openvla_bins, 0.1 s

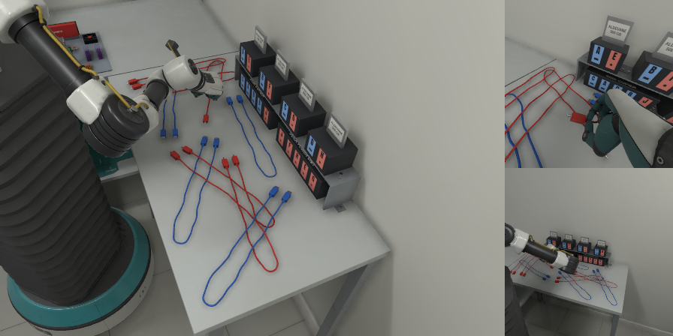R -154 -236 1217, -27 33 91, 85 -36 38, 0, tips 16 38 106, 19 52 108, 7 45 63, -10 43 56, -22 42 50. Base. Camera 825, 6 -66 -75

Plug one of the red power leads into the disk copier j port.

131 128 127 126 143 146 0 128 128 128 128 128 128 128 128 128 128 128 128 128 128 128 128 128 128
